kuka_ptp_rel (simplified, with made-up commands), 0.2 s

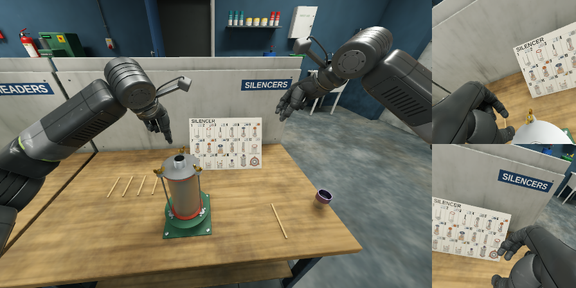R joints 106 55 -69 96 78 -85 64, 544 -262 436, 12 35 -93, 96 -29 2, 31, tips 14 24 124, 24 70 126, 6 70 125, -10 41 65, -21 39 60. L joints 94 30 -61 100 59 -103 74, 535 105 372, 4 -16 -99, -97 -24 -1, 7, tips 15 -31 124, 15 -62 125, 6 -44 74, -10 -41 66, -21 -39 60. Torso joints 280. Base. Head -5 31. Camera 108 -9 629, 82 -7 -56, -9 -100 0

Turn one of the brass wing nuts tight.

R: PTP_REL {A1 -0.29, A2 1.66, A3 1.20, A4 -2.49, A5 0.77, A6 0.66, A7 -1.73}
R: GRIP(30.5)
L: PTP_REL {A1 0.33, A2 -4.12, A3 -3.31, A4 -4.08, A5 -2.29, A6 -0.62, A7 -1.76}
L: GRIP(6.5)
